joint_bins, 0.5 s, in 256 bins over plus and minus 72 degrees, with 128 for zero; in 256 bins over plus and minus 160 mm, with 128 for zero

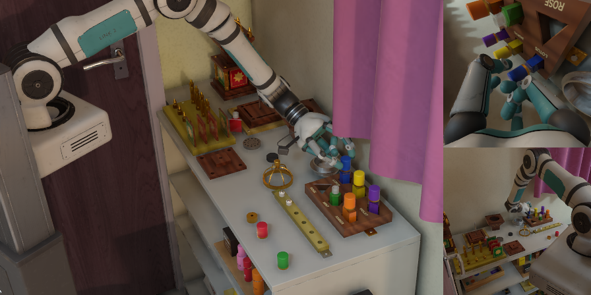R joints 23 65 83 88 -51 -146, 604 -438 86, 3 -85 -53, 94 19 -27, 31, tips 0 -26 147, -22 7 87, -9 -14 111, -16 22 147, -39 -13 146. Torso joints 766. Base. Camera -594 -1286 1115, 57 61 -55, 69 -72 -8

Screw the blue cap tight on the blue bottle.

141 117 156 45 144 165 52 128 128 128 128 128 128 128 128 128 128 128 128 128 128 128 128 128 128 128
